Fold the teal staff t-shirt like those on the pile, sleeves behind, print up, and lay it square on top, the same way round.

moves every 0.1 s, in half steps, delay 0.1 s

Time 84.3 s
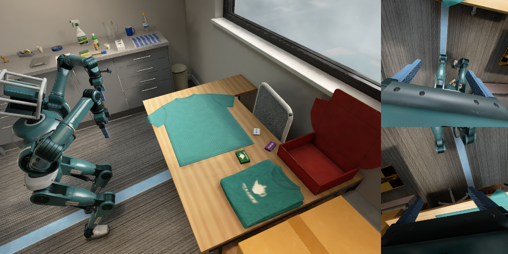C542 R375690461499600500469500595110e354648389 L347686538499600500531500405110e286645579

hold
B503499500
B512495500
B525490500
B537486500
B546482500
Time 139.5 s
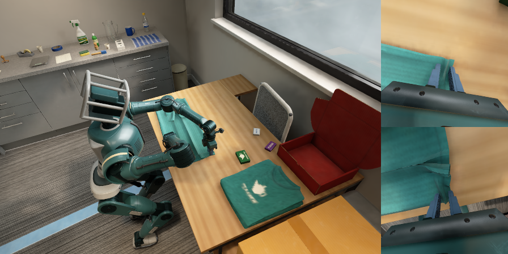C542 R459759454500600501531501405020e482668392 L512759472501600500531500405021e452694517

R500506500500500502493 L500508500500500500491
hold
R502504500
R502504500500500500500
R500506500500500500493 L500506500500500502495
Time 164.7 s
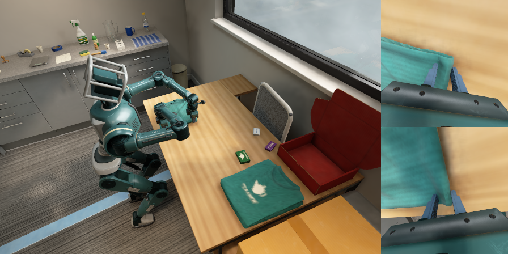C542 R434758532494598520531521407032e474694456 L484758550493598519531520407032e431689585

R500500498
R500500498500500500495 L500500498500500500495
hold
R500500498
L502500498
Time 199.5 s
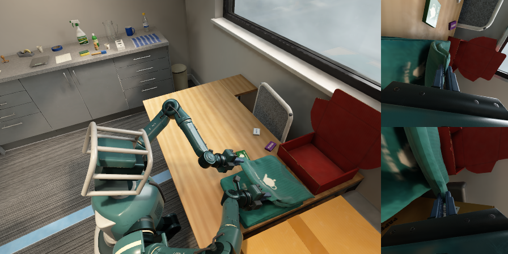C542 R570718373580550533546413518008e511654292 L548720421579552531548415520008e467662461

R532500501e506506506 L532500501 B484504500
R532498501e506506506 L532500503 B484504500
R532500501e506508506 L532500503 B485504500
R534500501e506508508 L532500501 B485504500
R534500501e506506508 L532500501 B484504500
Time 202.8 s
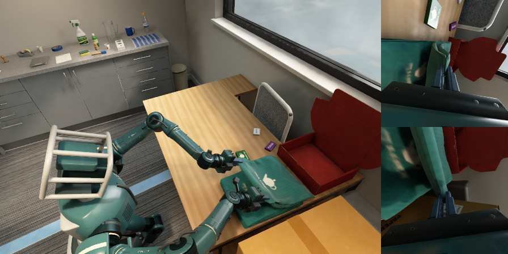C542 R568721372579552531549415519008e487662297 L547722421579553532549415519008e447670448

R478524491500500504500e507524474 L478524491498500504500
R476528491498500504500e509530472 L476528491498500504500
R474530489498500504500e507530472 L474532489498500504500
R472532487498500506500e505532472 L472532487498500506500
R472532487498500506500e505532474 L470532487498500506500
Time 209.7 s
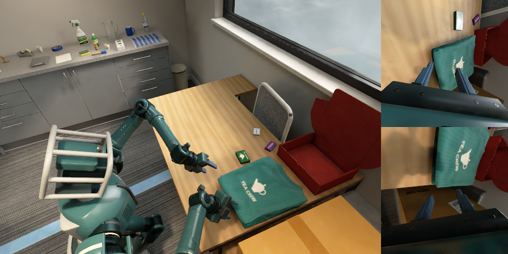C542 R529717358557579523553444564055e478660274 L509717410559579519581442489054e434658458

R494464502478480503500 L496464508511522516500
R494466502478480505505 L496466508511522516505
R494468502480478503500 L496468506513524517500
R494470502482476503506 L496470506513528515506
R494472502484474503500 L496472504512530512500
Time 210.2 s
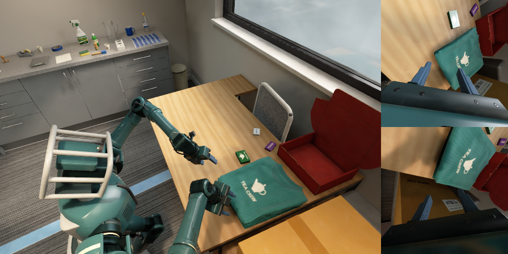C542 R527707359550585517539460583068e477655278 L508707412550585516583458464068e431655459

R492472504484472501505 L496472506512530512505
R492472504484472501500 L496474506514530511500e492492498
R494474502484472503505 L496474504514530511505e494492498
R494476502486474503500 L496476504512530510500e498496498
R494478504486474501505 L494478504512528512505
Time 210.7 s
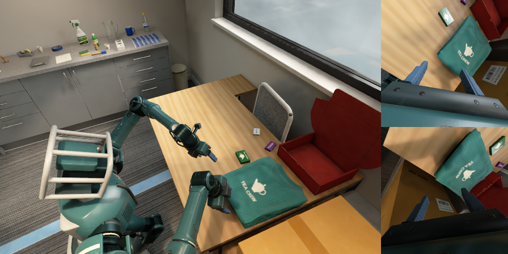C542 R525700360543589516516475595080e477654280 L507700413544589512572472437080e429654459

R494480504486474501500 L494480504512528510500
R494480502486476501505 L494480502510528510505
R494482502486478501500 L494484502510526510500
R494484502488478502504 L496486502510524508504
R496488502488478502500e498492510 L496486502510524508500
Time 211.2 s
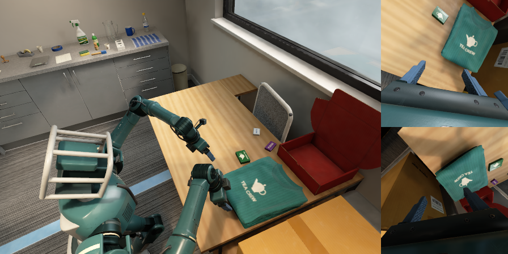C542 R523694361538591514493488599093e477652282 L505694414538592510555486418093e429653459

R494490502488480502504 L494488502510522508504
R494490500490482502500 L494490502510520508500
R496492500490482502500 L496492500508520508500
R498494502490482502500 L496494500508518506500
R496494502492486502500 L496494502506516506500
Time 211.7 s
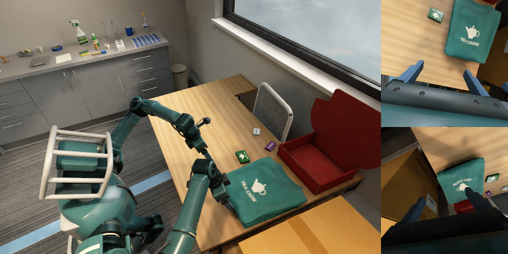C542 R521691361534593511474498597098e477651285 L504692414533594511537497407098e430653458

R496496500496492502500 L498496500504510504500
R500498500498498500503 L500500500502504500503
R500500500500500500500 L500500500500500500500
R500500500
hold
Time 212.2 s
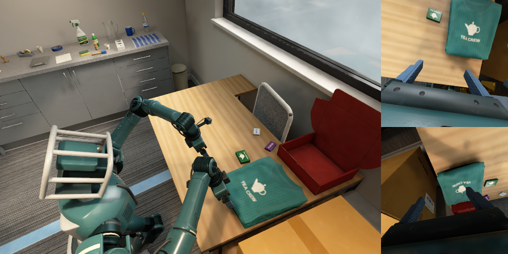C542 R521691361533594510469500595101e477651286 L503691414532594511531500405101e430653457

hold
hold
hold
hold
hold
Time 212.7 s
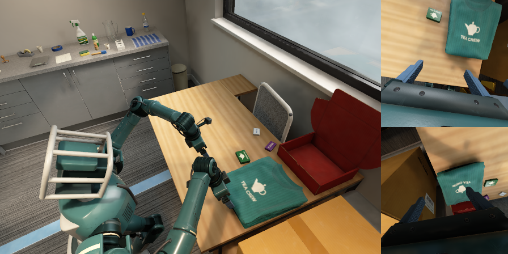C542 R521691361533594510469500595101e477651286 L503691414532594511531500405101e430653457

hold
hold
hold
hold
hold
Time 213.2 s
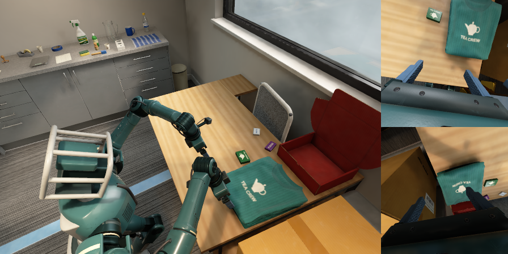C542 R521691361533594510469500595101e477651286 L503691414532594511531500405101e430653457

done
